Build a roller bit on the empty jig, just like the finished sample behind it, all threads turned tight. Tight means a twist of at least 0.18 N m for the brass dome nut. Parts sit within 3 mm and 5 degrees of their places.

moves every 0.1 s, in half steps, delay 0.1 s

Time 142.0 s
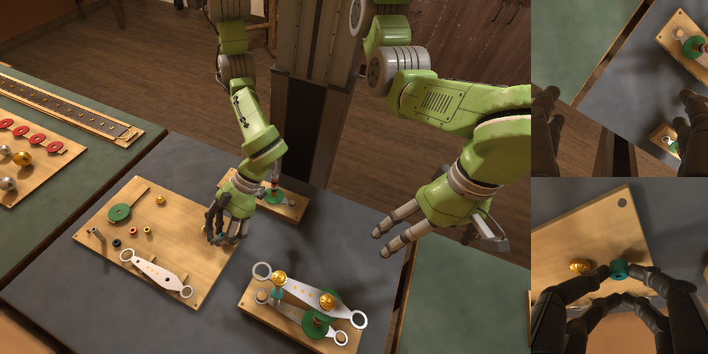C550 R473654337457582462566500425017t518483647i518516647m482507646r482495646e481607435 L569612314500600500401500484127t518574647i518426647m482426647r482574647e565576387

R510404540500486500500
R511400542498484501500
R512402546501484502500
R513406550501482502500
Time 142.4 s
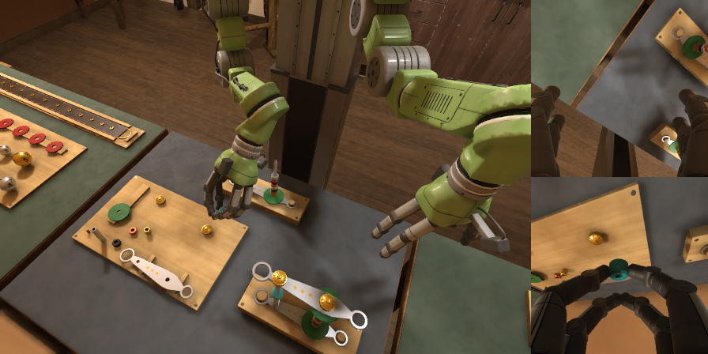C550 R476634344462582457574499432017t518484647i518516647m482507646r482495646e480607442 L569612314500600500401500484127t518574647i518426647m482426647r482574647e565576387

R516414558500482500500
R519426568500482500500
R522454579501484502500
R523480583501486502500
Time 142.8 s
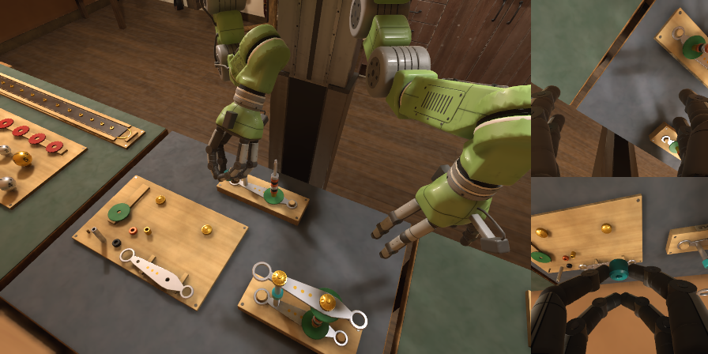C550 R480616356468582452582499443016t518483647i518516647m482507646r482495646e479605448 L569612314500600500401500484127t518574647i518426647m482426647r482574647e565576387

R523496583501486502500
R519504576502488499500
R515506556502492499500
R509504536500494500500
